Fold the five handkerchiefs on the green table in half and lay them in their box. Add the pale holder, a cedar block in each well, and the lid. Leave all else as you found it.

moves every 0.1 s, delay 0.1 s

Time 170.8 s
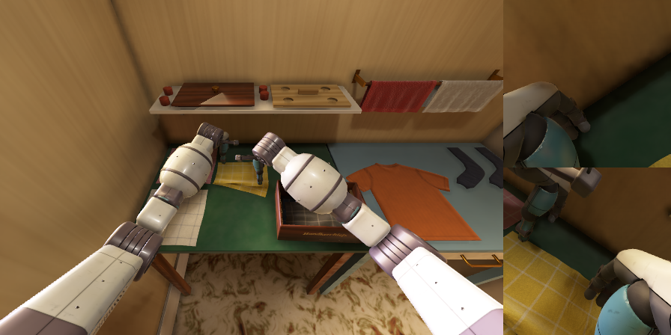C544 R508656399500600498500502600081t522508653i530608654m506609654e594624298 L466665441500600509500509400079t522491653i530392655m506391654e424626303 E500546

R491500475497500500500
R487501475e499504495
R483502474 Lt500502500
R479503474498500500500 Lt500503500
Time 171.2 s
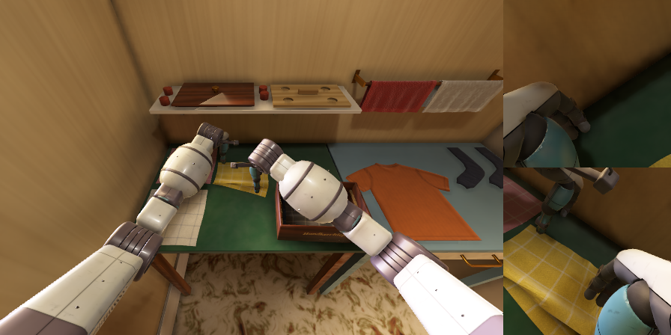C544 R505656388500600495500505600081t522507653i530608654m506609654e594627295 L466665441500600509500509400079t521491653i530392655m506391654e424626303 E500546

R477505475
R477505479498499500500
R480508482
R485510488499500499500
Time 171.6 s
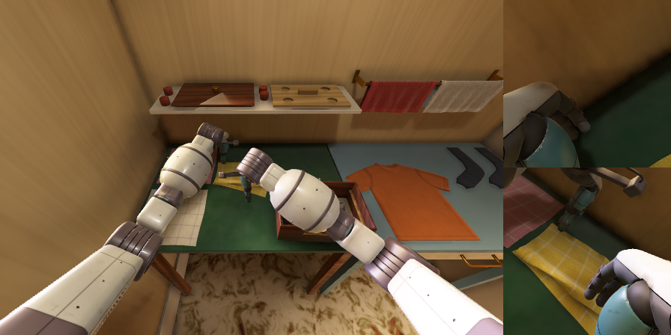C544 R496658378500600493500507600081t522508653i530608654m506609654e590631293 L466665441500600509500509400079t521491653i530392655m506391654e424626303 E500546

R490513493 Lt501504500
R494515497
R497516499
R499512500e502501498
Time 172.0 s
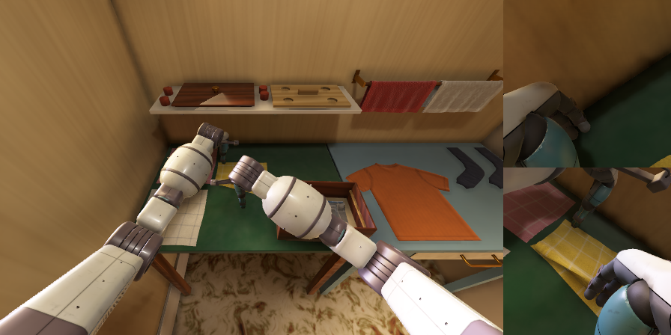C544 R491663374500600492500508600081t522508653i530608654m506609654e587633292 L466665441500600509500509400080t521492653i530392655m506391654e424626303 E500546

hold
hold
Lt500504499
Ri500501500
L500502499
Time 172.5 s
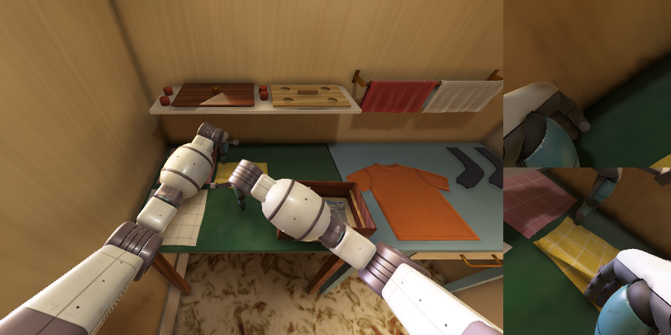C544 R491665374500600493500507600080t522507653i530608654m506609654e587633292 L466665441500600510500510400080t522492653i530392655m506391654e424627303 E500546

Rm500500501 L501499498
L501497497
L502496495t500500501
L504496493t500498501
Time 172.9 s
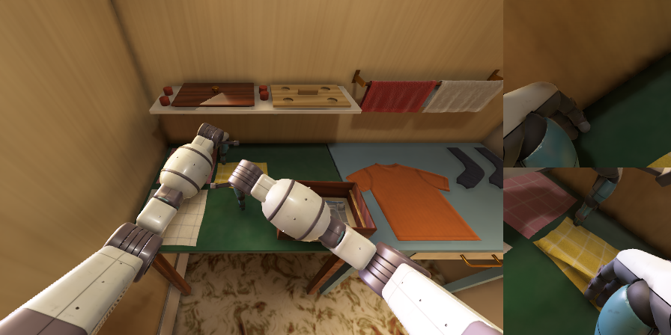C544 R491665374500600493500507600080t522508653i530608654m506608654e587633291 L466664440500600510500510400084t521496653i530392655m506391654e424627302 E500546

L507498491t500497500
L509500490
Rm500501500 L511501489t500499500
L510501489
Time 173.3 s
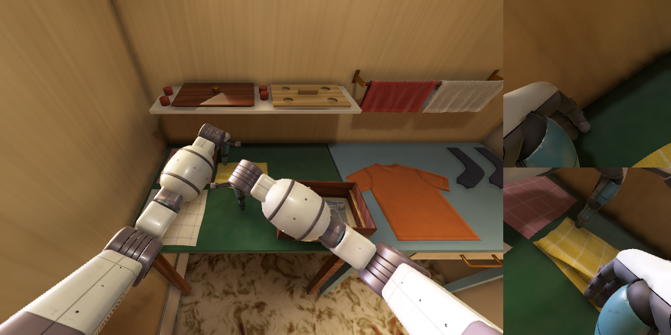C544 R491665374501600493500507600080t522507653i530609654m506608655e587633292 L469663437500599510500510401081t522493653i530392655m506391654e423629300 E500546

Rm500502500 L509502491
L506505493
Rm500502501 L504506495
L502506497
